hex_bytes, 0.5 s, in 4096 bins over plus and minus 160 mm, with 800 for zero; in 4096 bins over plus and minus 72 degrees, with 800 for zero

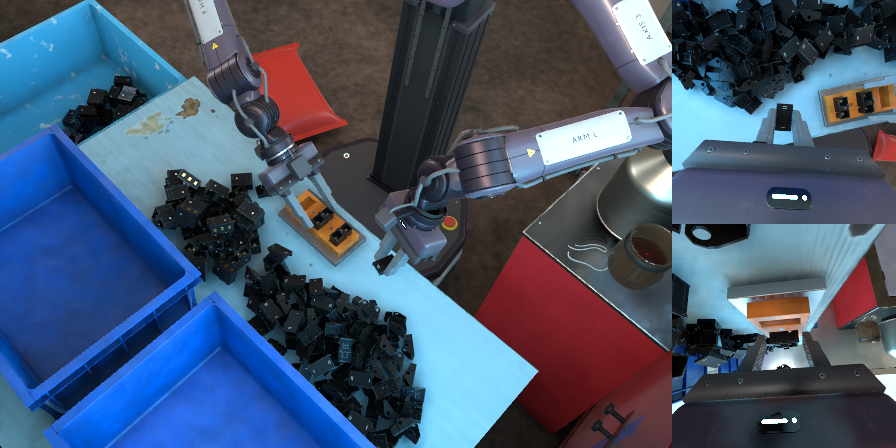R 28 997 650, 56 61 -57, 71 0 70, 52. L 142 938 517, -30 94 -16, -47 0 88, 22. Base. Camera 1043, 5 85 53, 100 -6 0

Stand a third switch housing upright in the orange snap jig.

7297C96707D9889722874800800800800800800FEF800800800
